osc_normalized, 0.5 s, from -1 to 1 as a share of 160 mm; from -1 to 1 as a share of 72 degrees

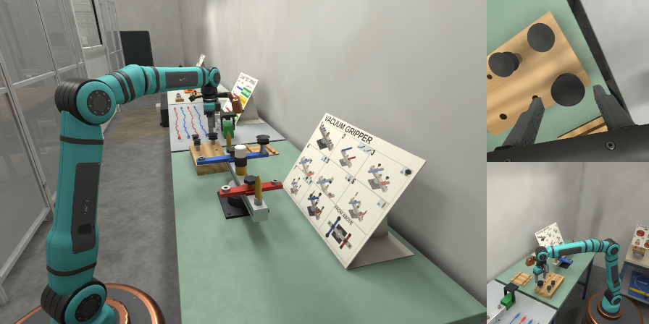R 750 258 127, 0 0 -100, 64 77 0, 66. Camera 90 -813 513, 56 72 -41, 78 -62 -2

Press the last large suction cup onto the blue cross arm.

[0.002, -0.006, -0.011, 0.000, 0.000, 0.000, -0.20]
